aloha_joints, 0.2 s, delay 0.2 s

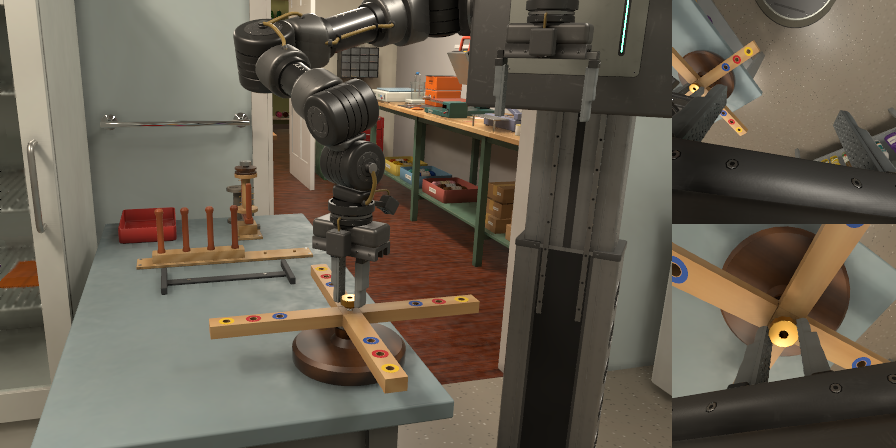R joints 74 32 -101 100 -73 -16 160, 470 -228 929, 0 0 -100, 5 100 0, 27. L joints 128 -3 -102 128 -56 22 -137, 317 0 1215, 0 0 -100, 0 100 0, 110. Torso joints 895. Base. Camera 1265 197 1300, -84 -48 -27, -50 87 1
[2.230, -0.048, -1.777, 2.230, -0.970, 0.375, -2.386, 1.00, 1.299, 0.563, -1.758, 1.746, -1.281, -0.281, 2.787, 0.25, 0.895, 0.000, 0.000, 0.000]

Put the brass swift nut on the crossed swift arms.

[2.231, -0.049, -1.777, 2.229, -0.970, 0.376, -2.386, 1.00, 1.297, 0.564, -1.756, 1.745, -1.282, -0.282, 2.799, 0.35, 0.895, 0.000, 0.000, 0.000]
